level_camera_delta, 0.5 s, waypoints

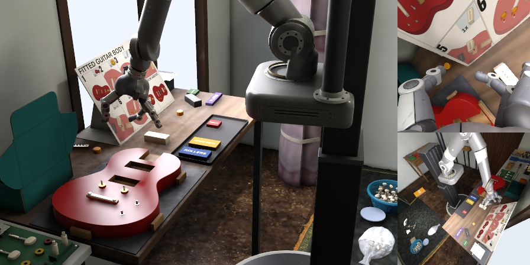R -283 752 1625, -37 92 11, 88 31 35, 64, tips 0 -54 176, 30 124 157, 0 33 162, -30 124 157. Base. Camera 855, -1 45 89, 100 3 0

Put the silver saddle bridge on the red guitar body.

R445501488489548507472t500524482i500500500m500493497r500500500 B500500500
